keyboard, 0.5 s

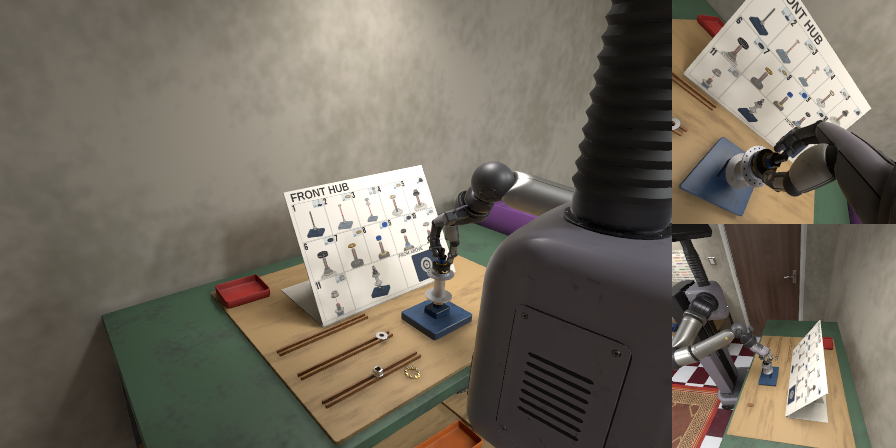R 218 380 781, 1 100 -1, -40 2 92, 26, tips 12 20 105, 20 58 105, 5 59 105, -8 34 56. Base. Camera 549, 0 37 93, 100 1 0

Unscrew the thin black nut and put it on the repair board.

> s1 e57 x1
